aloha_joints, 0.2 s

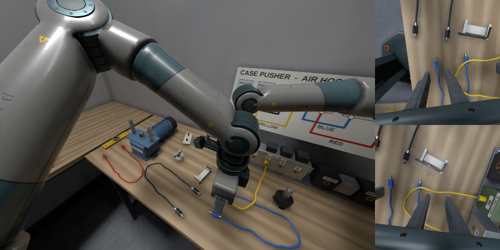R joints 111 40 -101 123 -75 84 -165, 487 -163 966, 0 0 -100, 91 -41 0, 36. L joints 126 -2 -105 122 -65 60 -2, 339 -97 956, 0 0 -100, 91 -42 0, 35. Torso joints 617. Base. Camera 144 0 1362, 83 1 -55, 2 -100 0
[2.193, -0.039, -1.830, 2.129, -1.128, 1.040, -0.038, 0.28, 1.945, 0.694, -1.758, 2.147, -1.303, 1.462, -2.876, 0.28, 0.617, 0.000, 0.000, 0.000]

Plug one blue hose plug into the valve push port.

[2.187, -0.044, -1.839, 2.133, -1.139, 1.031, -0.030, 0.28, 1.945, 0.694, -1.758, 2.147, -1.303, 1.462, -2.876, 0.28, 0.617, 0.000, 0.000, 0.001]
